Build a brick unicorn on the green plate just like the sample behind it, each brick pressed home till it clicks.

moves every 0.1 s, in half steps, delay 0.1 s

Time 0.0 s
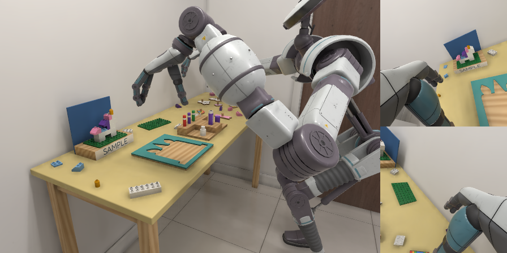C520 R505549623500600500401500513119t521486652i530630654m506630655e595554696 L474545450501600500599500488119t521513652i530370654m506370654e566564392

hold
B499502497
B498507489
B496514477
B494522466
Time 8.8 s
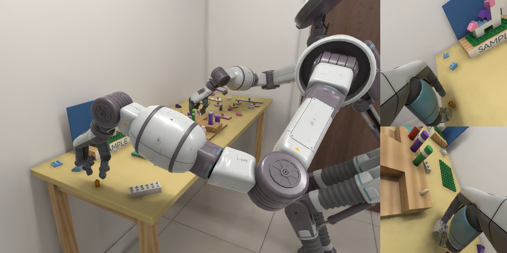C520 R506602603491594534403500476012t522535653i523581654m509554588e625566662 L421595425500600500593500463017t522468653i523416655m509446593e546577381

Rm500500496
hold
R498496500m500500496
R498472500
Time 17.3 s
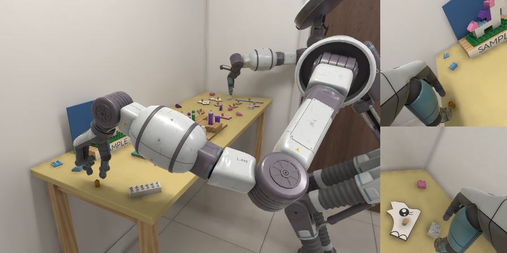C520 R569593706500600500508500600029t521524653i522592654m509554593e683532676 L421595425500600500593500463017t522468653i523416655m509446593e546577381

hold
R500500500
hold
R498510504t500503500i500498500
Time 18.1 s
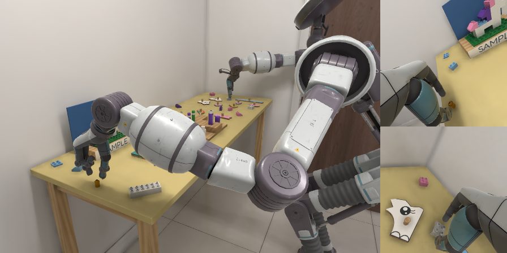C520 R568600707500600500508500600018t522531653i523586654m509554591e682533676 L421595425500600500593500463017t522468653i523416655m509446593e546577381

R500514502t499496501i499503501m500500502
hold
Rt500497500i500502500
R500498500
hold
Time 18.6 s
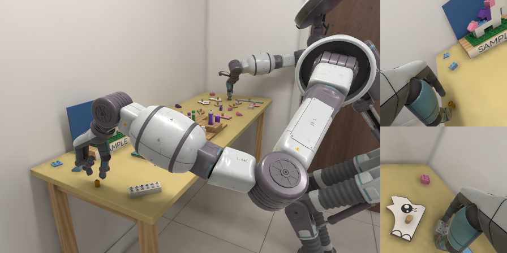C520 R567603707500600500508500600023t521528653i522588655m509554593e681533676 L421596425500600500593500463017t522468653i523416655m509446593e546577381

hold
Rt500504500i500497500
Rt500505500i500496500
Ri500496500
Rt500504500i500496500
Rt500503500i501496500
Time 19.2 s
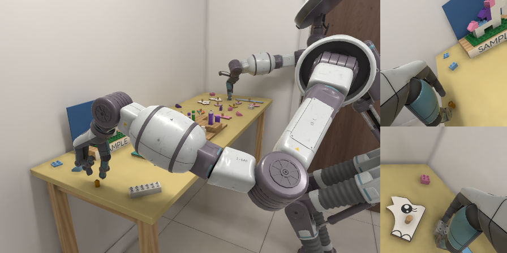C520 R568602707500600500508500600017t521532653i523585655m509554593e681533676 L421595425500600500593500463017t522468653i523416655m509446593e546577381

Rt500503500i501496500
Rt500501500i500498500
Rt500507498i500493498m500500497
Rt501512497i501488497m500499496
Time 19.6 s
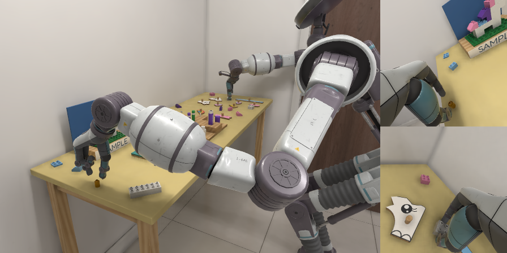C520 R568602707500600500508500600015t522533653i523583655m509554593e681533676 L421595425500600500593500463017t522468653i523416655m509446593e546577381

Rt501513497i502487497m500499496
R500486500t501513497i502487497m500500496
R500458500m500500496
R488434486500498500500m500500496
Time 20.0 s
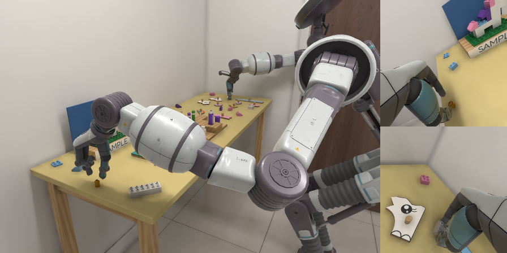C520 R567601707500600500508500600012t521535653i523581655m509554587e681533676 L421595425500600500593500463017t522468653i523416655m509446593e546577381

R466424463500494500500m500500496
R443436440500488500500
R427456424500486498500m500500496
R420480417498484498500e429494505
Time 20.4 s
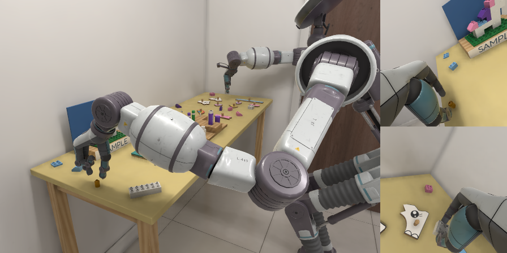C520 R560587699499600500502500600013t521535653i523581655m509554583e678531676 L421595425500600500593500463017t522468653i523416655m509446593e546577381

R416492415498484500500
R418498413500482500500t502514497m500501498
R419500411500482500500
R418500413500482500500
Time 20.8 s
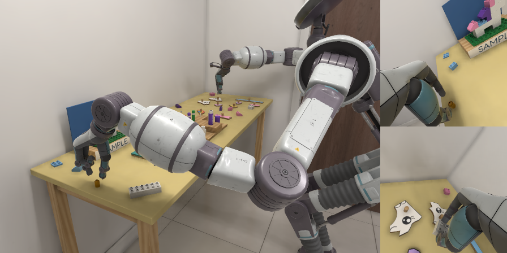C520 R544585682500600500491500600013t521535653i523581655m509555579e663531677 L421595425500600500593500463017t522468653i523416655m509446593e546577381

R418500413498484500500e416500491
R418500413498484502500e413498487
R418500413500482502500
R418502413500482502500
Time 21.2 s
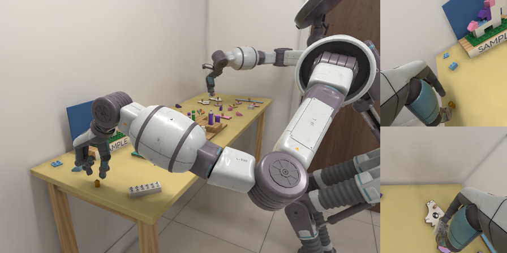C520 R528585664500600500479500598013t521535653i523581655m509555579e646531675 L421595425500600500593500463017t522468653i523416655m509446593e546577381

R418502413500482500500
R418500413500482500500
R418500413500482500500
R418500413500484502500
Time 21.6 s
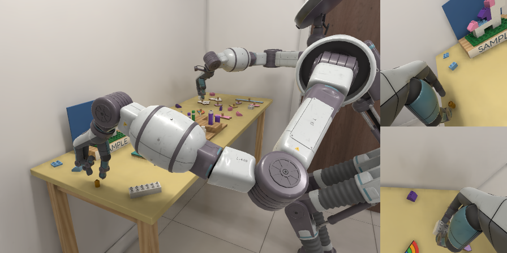C520 R512585646501600500467500594013t521535653i523581655m509555579e628532670 L421596425500600500593500463017t522468653i523416655m509446593e546577381

R418500413498484502500
R418500413498482502500
R418500413500482500500
R418500413500482502500
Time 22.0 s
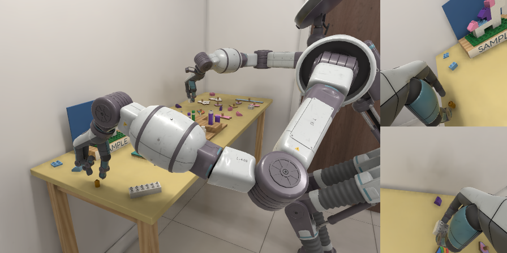C520 R496585629500600499456501590013t521535653i523581655m509555579e611533662 L421595425500600500593500463017t522468653i523416655m509446593e546577381

R418500413500484502500
R420500413500484502500
R420500413500482502500
R418500413500482502500
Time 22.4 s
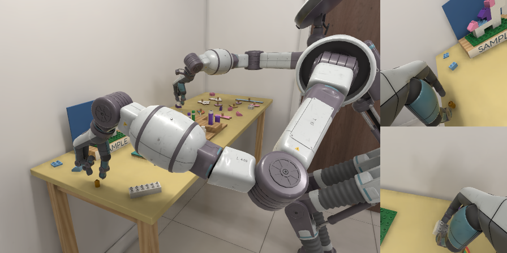C520 R480585611501600500446501584013t521535653i523581655m509555579e594533652 L421595425500600500593500463017t522468653i523416655m509446593e546577381

R418500413500482502500
R418500413500484502500
R420500413500484502500
R418504413500482502500
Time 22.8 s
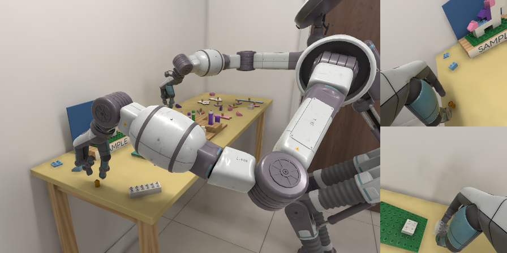C520 R464585593501600500437501577013t521535653i523581655m509555579e580533638 L421595425500600500593500463017t522468653i523416655m509446593e546577381

R418508413500482502500
R424522418500484502500
R433542427500486502500
R451556445500490502500
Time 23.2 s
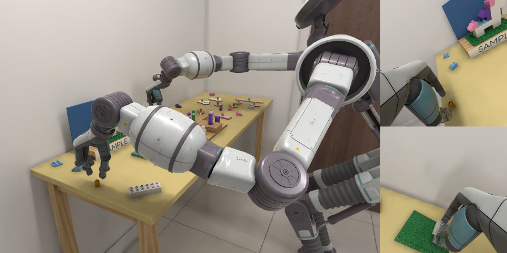C520 R448588576501600500428501569013t521535653i523581655m509555579e567533622 L421595425500600500593500463017t522468653i523416655m509446593e546577381

R470558470500494502500
R485542488
R496522498
hold
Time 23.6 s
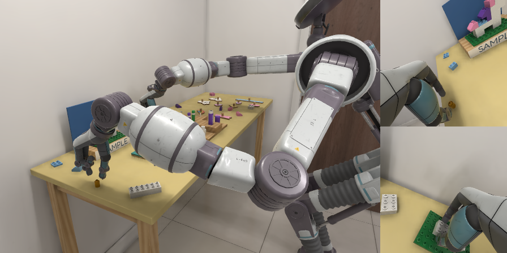C520 R442598569501600500425501566013t521535653i523581655m509555579e562537612 L421596425500600500593500463017t522468653i523416655m509446593e546577381

hold
hold
R502504502
R501506504
